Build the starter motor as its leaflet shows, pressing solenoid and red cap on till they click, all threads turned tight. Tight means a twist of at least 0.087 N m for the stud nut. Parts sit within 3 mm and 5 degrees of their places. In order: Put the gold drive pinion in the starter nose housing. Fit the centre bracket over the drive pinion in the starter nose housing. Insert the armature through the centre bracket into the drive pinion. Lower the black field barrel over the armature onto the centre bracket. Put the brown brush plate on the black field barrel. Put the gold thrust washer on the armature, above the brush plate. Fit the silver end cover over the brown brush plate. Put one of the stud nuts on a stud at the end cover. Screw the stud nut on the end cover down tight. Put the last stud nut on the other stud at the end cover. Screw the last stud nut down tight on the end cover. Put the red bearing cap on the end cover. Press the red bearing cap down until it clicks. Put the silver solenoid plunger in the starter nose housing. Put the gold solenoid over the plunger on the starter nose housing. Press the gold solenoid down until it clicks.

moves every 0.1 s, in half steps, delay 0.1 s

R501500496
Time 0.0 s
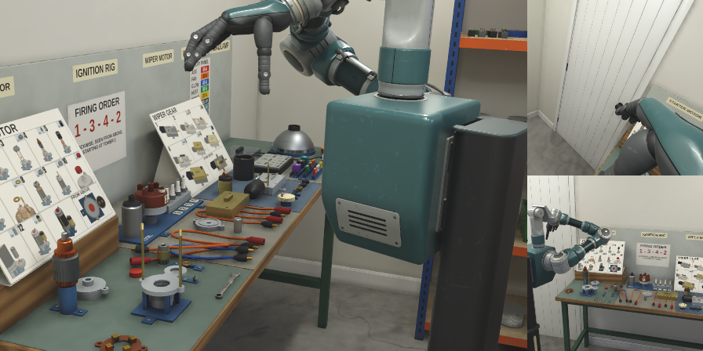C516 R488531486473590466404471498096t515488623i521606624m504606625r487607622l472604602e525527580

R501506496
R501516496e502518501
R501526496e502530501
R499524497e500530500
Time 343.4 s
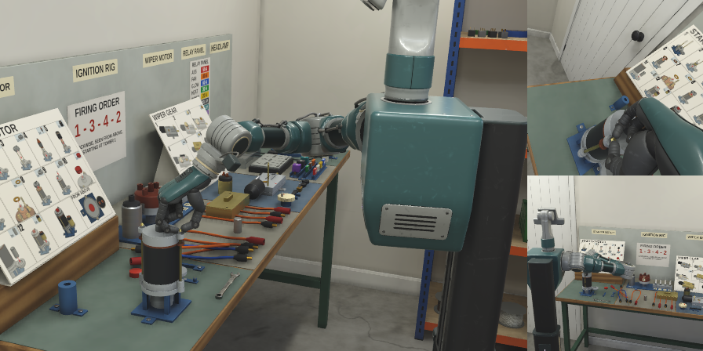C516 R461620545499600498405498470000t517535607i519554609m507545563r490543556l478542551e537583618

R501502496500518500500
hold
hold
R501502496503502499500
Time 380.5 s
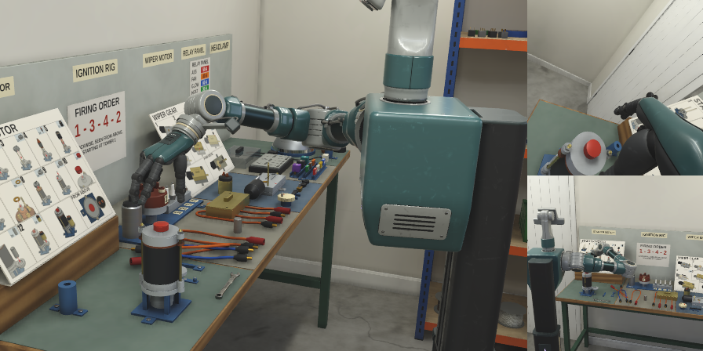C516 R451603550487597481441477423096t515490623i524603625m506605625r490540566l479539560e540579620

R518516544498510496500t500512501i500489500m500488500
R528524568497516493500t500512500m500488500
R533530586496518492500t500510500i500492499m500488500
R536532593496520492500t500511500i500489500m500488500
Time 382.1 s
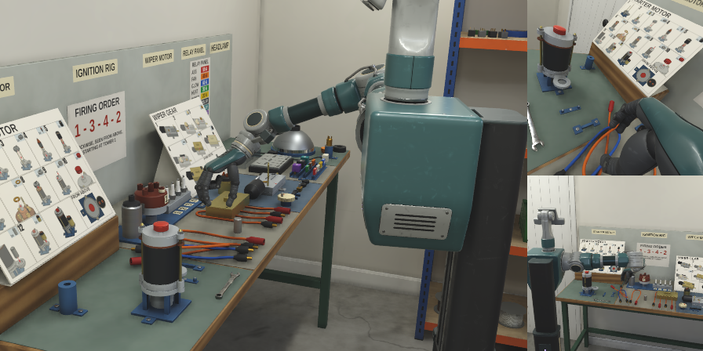C516 R477631626499596473405490470042t515518624i524576625m506576625r490540566l479539560e571553625

R537534594497520491500
R536534593497522491500
R536532593496522492500
R534532589496520492500
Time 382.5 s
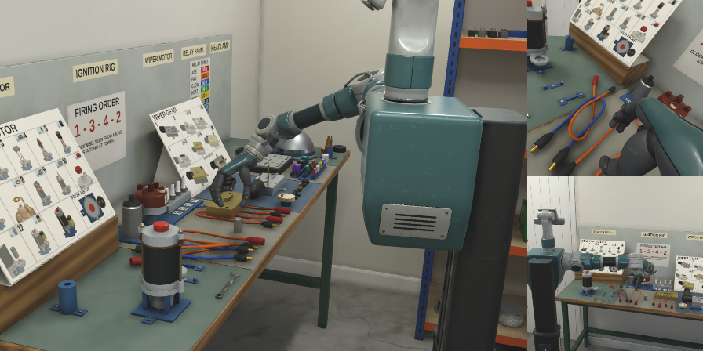C516 R485639646501595470401496485043t515518624i524576625m506576626r490540566l479539560e569558625

R530528579498516492500
R524520557499512494500
R517512539501510496500
R510504517
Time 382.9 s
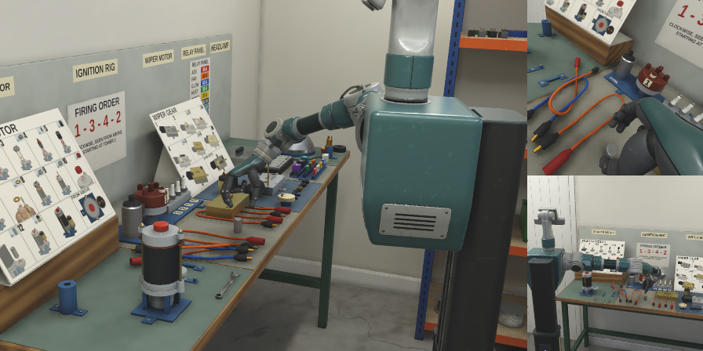C516 R490644660502595468400501495043t515518624i524576625m506576626r490540566l479539560e565565625

R503500502
R501498496500500500500
hold
hold
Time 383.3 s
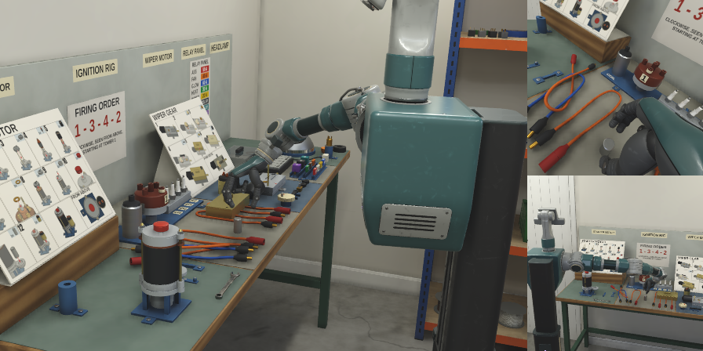C516 R490644661502595468400501496043t515518624i524576625m506576626r490540566l479539560e565566625

hold
hold
R502496497
hold
R502496497
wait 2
R494514498
R486530500
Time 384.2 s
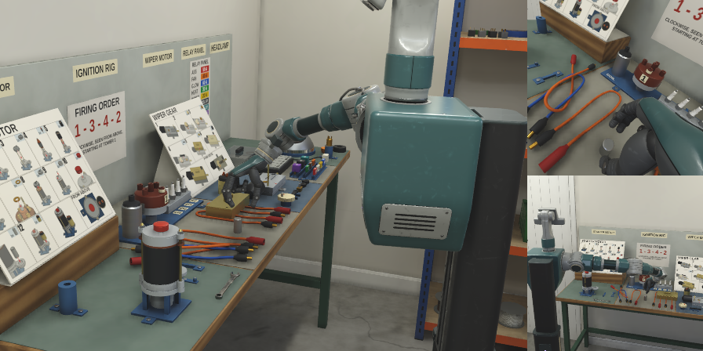C516 R490644661502595468400501496043t515518624i524576625m506576626r490540566l479539560e564567625

R483542500
R488544499
R495540497
R501528496
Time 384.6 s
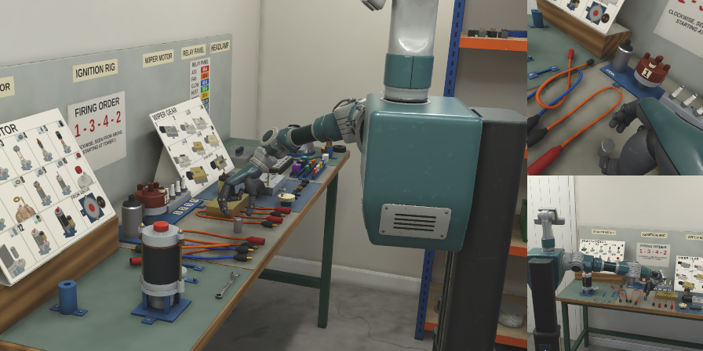C516 R486653661503595468400501496043t515518624i524576625m506576626r490540566l479539560e558576623

R504514498
hold
R502498497
hold
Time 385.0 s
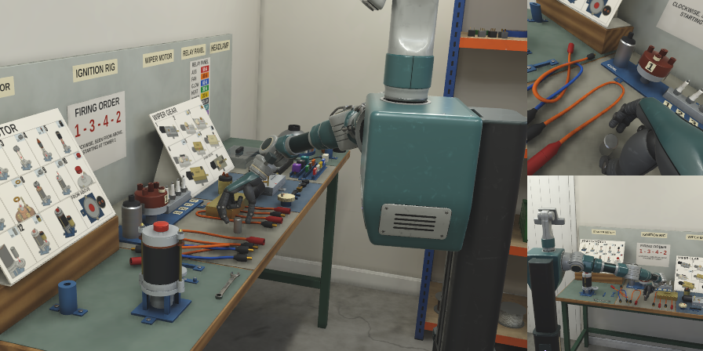C516 R486656662503595468400501496043t515518624i524576625m506576626r490540566l479539560e557578623

Rt500503500i500497500m500496500
Rt500505500i500495500m500494500
Ri500495500m500494500
Rt500504500i500495500m500494500
Rt500504500i500495500m500494500
Rt500504500i500495500m500494500
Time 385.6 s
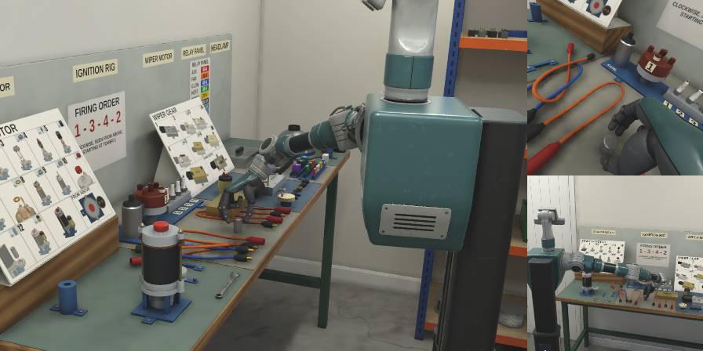C516 R486656662503595468400501496031t515523624i524569625m506568626r490540566l479539560e557578623

Rt500504500i500495500m500494499
Rt500504500i500495500m500494499
Rt500504500i500495500m500494500
Rt500505500i500494500
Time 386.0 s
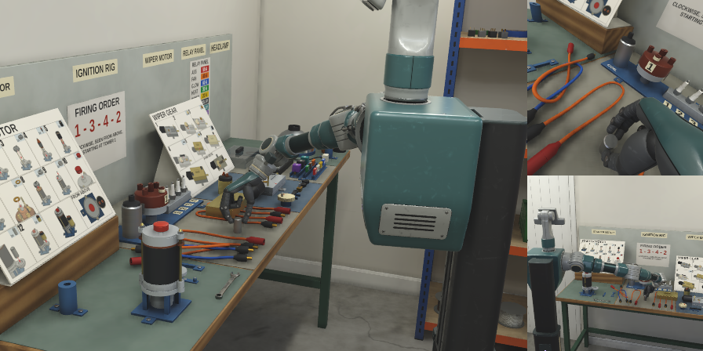C516 R486656662503595468400501496020t515527624i524563626m506561625r490540566l479539560e557578623

Rt499500500i500496500m500501500
Rt500508498i499497499m500497498r500500499
Rt501516495i499494497m500494496r500500497l500500497
hold
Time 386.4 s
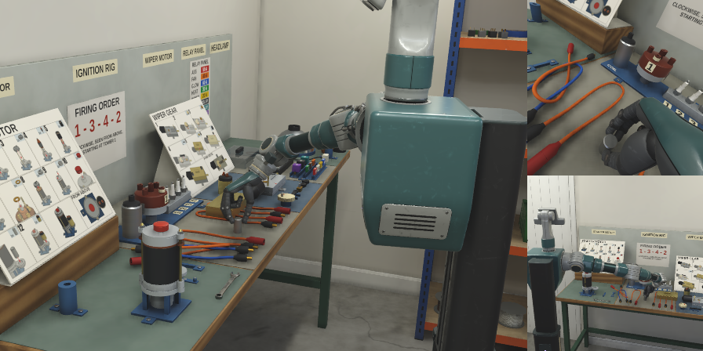C516 R486656662503595468400501496017t515528625i524561626m506559625r490540566l479539559e557578623

Rt502515496i499492498m500493498r500500497
Rr500500497l501501497
Ri498491497m499492497r500500497
Rr500500497
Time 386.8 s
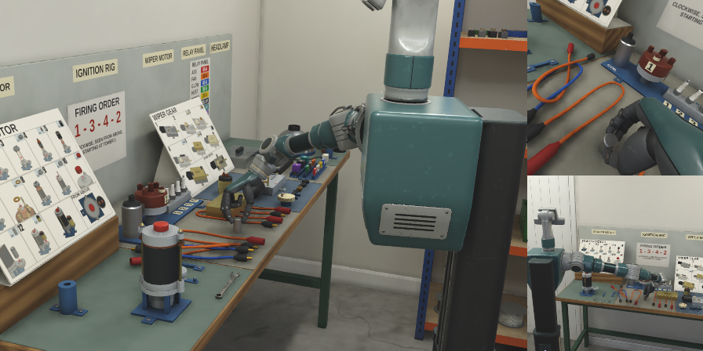C516 R486656662502595468400501496016t516529624i524561626m507559626r490540562l479540555e557578623

Rr500500497l500500498
R502494494
R502478494i499492498m500494498r500501497l500500498
R499460487e513470506
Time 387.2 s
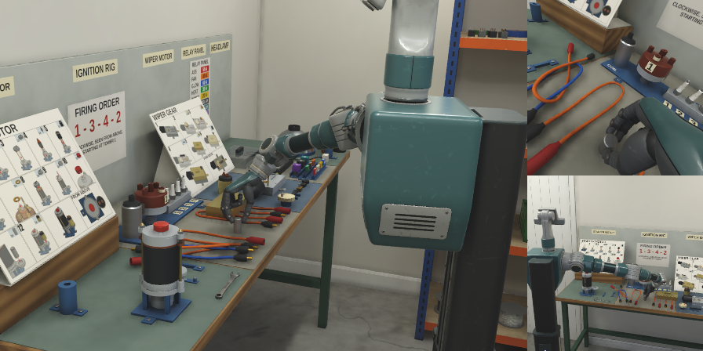C516 R486656661503595468400501496016t516529624i524561625m506558625r490540559l479540553e558576623

R491458457t501516495m500493497l500501499e528452509
R480468420502500501500t501517495i498491496r499501499l500501499
R474480400t502519494i498490496m500492496
R470482395501500503500t502520494i498489496m500491496r500502499l500501499
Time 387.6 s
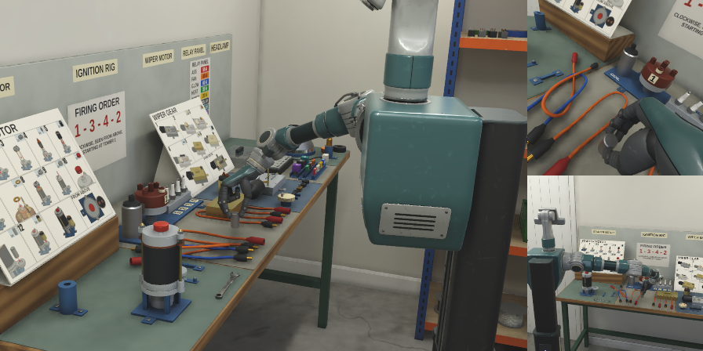C516 R483649651502595469400501496016t515529624i524561625m506559625r490541557l478541551e566564625

R468482395
R469482396
R469482396502500501500
R470482395
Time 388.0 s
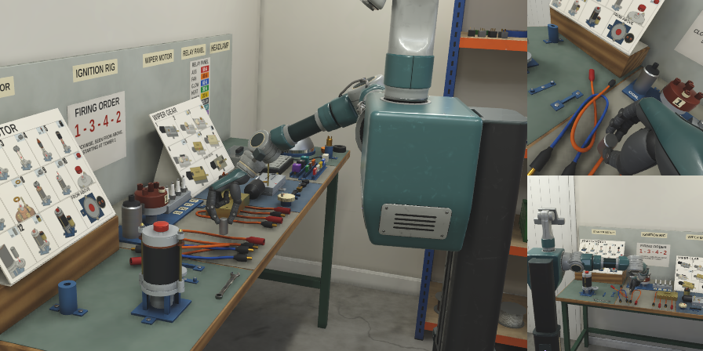C516 R476646629501595470400500496015t515529624i524561625m506559626r490543556l478542551e569559625

R470482395
R469482396
R468482395501500503500
R469482396
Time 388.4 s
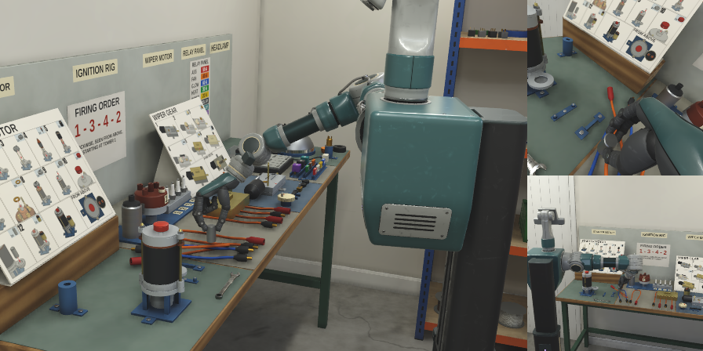C516 R470642608500596470400499495015t515529624i524561625m506559626r490543556l478542551e568560625

R469482396
R469482396500500500500
R468482395502500501500
R469484396e460548494
